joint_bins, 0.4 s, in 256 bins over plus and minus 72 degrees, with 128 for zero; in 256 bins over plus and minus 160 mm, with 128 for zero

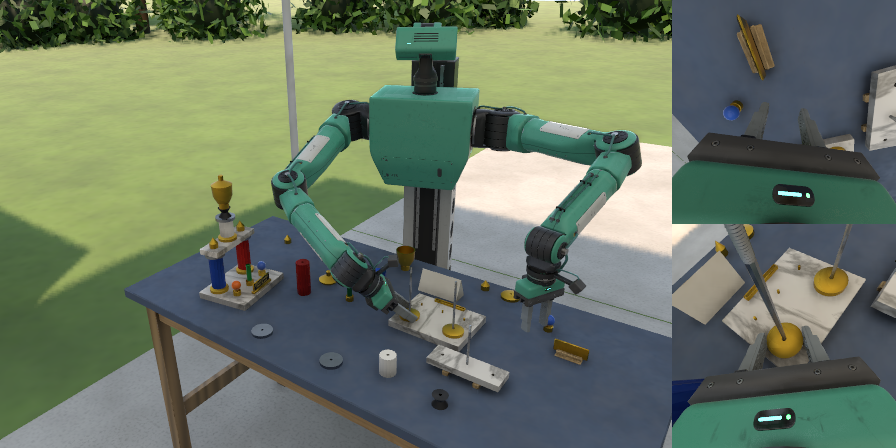R joints 74 12 -93 59 -51 64 -85, 635 87 36, -33 67 -67, 90 44 0, 52. L joints 98 51 -117 83 98 -69 74, 654 396 72, 0 0 -100, 70 -71 1, 44. Torso joints 540. Base. Camera 1886 343 869, -86 -31 -42, -33 95 -3

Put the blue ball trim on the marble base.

128 129 128 128 128 129 128 158 129 128 128 129 128 127 128 102 128 128 128 128
